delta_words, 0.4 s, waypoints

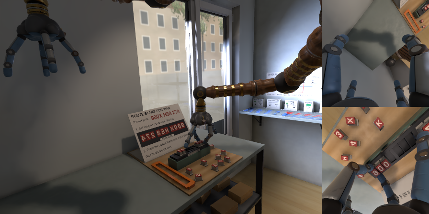R 215 392 944, 0 100 -1, -63 0 78, 23, tips 0 -21 179, 139 0 163, 0 22 179, -139 0 163. L -393 -51 607, 0 100 0, 78 0 62, 195, tips 0 110 179, 110 0 179, 0 -110 179, -110 0 179. Base. Camera 483, -1 18 98, 100 8 0

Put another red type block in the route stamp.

R right 0 open 7t500497500i500500500m500503500r500500500 L right 0 tipaway 0 B500500500
